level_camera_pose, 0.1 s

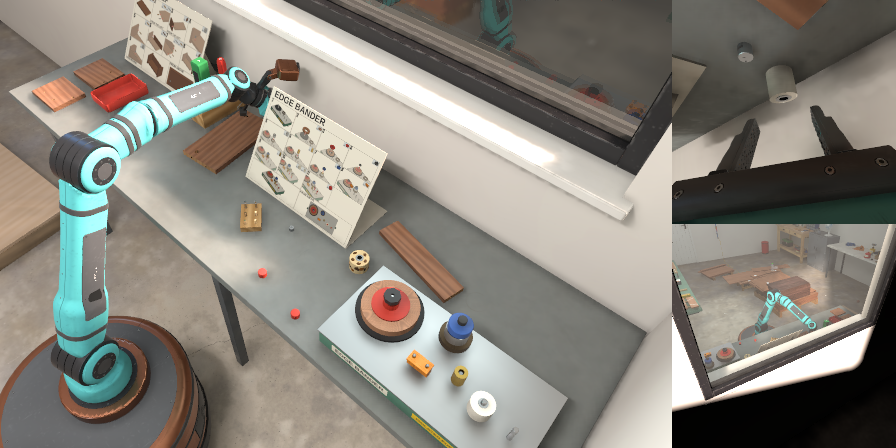R -129 1096 1370, 75 64 18, -24 0 97, 62. Base. Camera 1175, 1 77 63, 100 -2 0
R468774592575564518476500597062 B500500500

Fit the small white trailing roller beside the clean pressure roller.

R470778593
